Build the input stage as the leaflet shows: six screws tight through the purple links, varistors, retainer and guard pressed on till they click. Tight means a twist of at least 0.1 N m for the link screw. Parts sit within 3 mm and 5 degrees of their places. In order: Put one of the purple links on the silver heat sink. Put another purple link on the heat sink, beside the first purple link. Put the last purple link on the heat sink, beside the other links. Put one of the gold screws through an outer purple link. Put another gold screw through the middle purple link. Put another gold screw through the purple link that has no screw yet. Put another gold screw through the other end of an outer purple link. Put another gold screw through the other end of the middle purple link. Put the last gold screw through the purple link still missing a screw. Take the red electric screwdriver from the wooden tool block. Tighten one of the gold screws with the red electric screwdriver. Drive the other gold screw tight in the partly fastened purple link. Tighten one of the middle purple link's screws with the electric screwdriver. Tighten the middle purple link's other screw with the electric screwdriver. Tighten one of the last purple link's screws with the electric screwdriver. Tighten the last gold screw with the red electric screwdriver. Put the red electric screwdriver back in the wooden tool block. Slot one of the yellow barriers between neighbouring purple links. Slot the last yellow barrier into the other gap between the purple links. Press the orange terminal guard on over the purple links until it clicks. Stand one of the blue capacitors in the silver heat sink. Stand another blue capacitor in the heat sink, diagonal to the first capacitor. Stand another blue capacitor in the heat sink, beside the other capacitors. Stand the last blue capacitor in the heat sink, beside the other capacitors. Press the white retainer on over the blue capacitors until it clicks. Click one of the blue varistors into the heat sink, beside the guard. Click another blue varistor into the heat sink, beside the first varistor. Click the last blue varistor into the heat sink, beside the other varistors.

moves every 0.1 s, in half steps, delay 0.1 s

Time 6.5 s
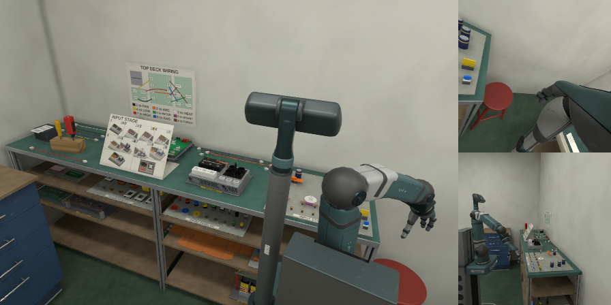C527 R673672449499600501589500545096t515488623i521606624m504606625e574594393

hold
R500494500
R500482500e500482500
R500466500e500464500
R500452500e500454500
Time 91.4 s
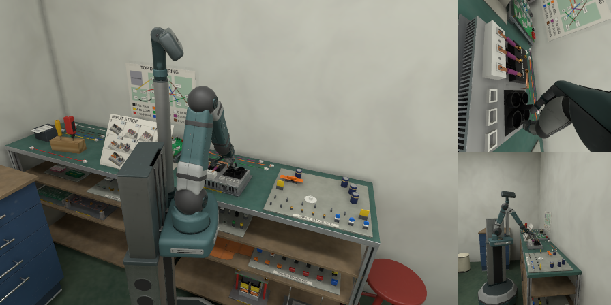C527 R520686574548587516481493598007t515530624i515563625m507543574e484574485

R602500431500528498500
R602500431500528500500
R600500431500528500500
R600504429498528500500
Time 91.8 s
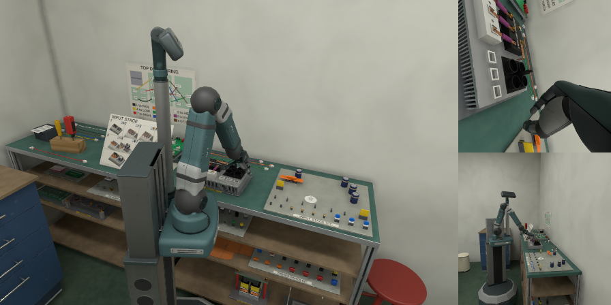C527 R539686560550586506500492600007t515530624i515563625m507543574e487573480

R602508429498528500500
R602520433498528500500
R599532435500528498500
R597542436500526498500
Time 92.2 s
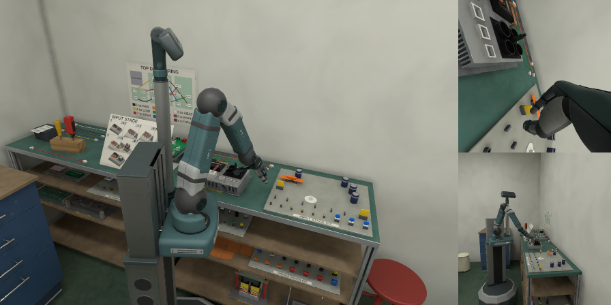C527 R558690547550587496519493598007t515530624i515563625m507543574e494574481

R595548438500526498500
R591550435498524500500
R585552434498524500500
R576546439500520498500
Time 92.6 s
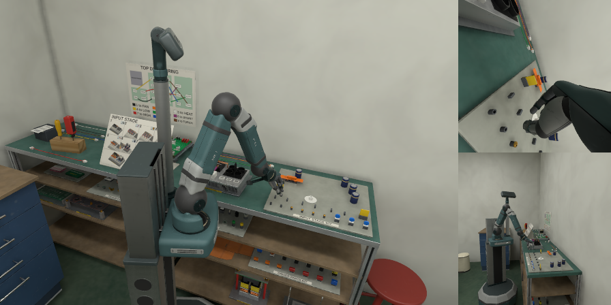C527 R576700535548587488536493593007t515530624i515563625m507543574e507579485

R561538446500518498500
R537522464
R515508482
hold
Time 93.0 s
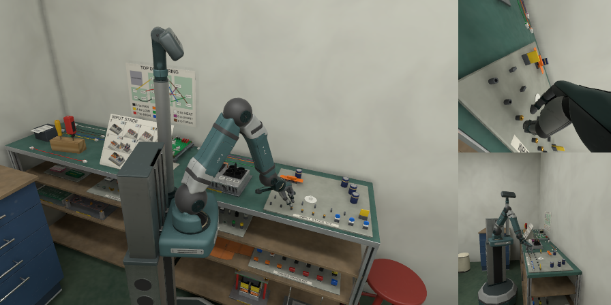C527 R584705528548586484543493590007t515530624i515563625m507543574e513583485

hold
hold
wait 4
R500512500
R500522502
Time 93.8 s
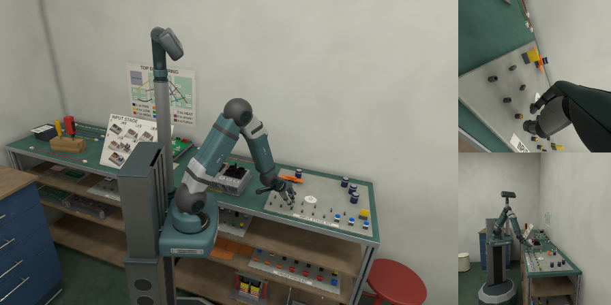C527 R584705528548586484543493590007t515530624i515563625m507543574e514583486

R500526502
R500522500
hold
R500504500
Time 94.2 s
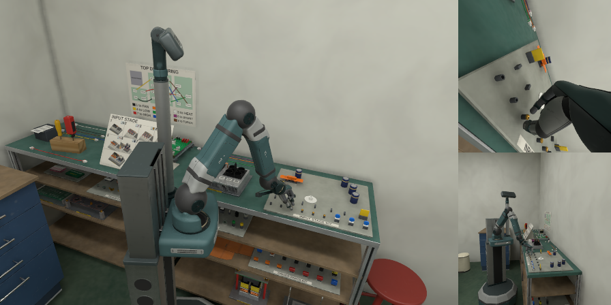C527 R584710528548586484543493590007t515530624i515563625m507543574e517585488

hold
hold
Rt500505500i500496500
hold
Rt500505500
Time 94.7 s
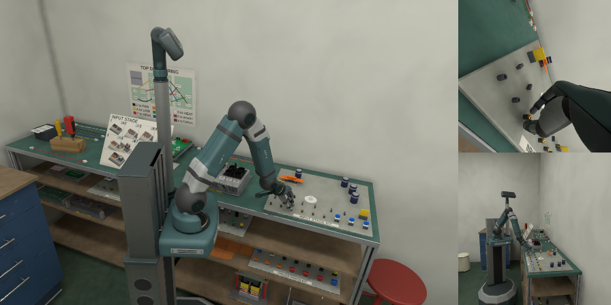C527 R584710528548586484543493590003t515534624i516560625m507543574e517585488

Rt500505500i500496500
Rt500505500i500496500
Rt500501500i500499500
Rt501503499i500498499m500500499
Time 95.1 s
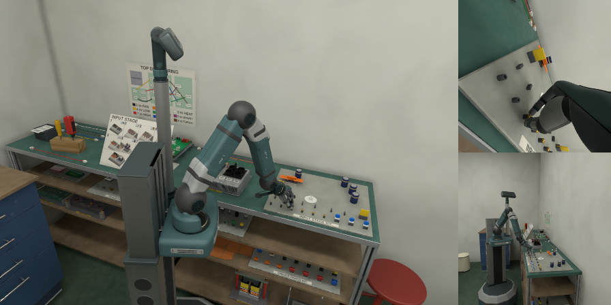C527 R584710528548586484543493590000t514536625i516559626m507543574e517585488

Rm500500498
Rt501505499i501496499
Rm500500498
hold
R500496500
R500474500
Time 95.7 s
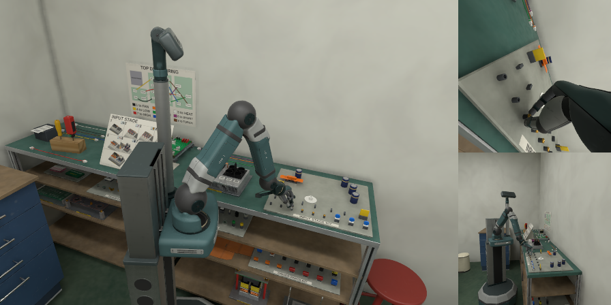C527 R584710528548586484543493590000t515536625i516558626m507543571e517585488

R500454500
R500462500
R500484500
hold
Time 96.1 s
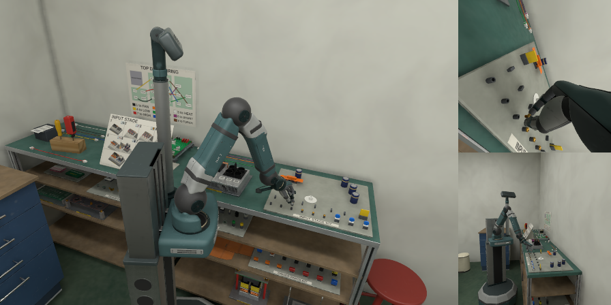C527 R584703528548586484543493590000t515537625i516558626m507543571e512582485

hold
R470484517500492500500
R440470538500484500500
R415458552500478500500
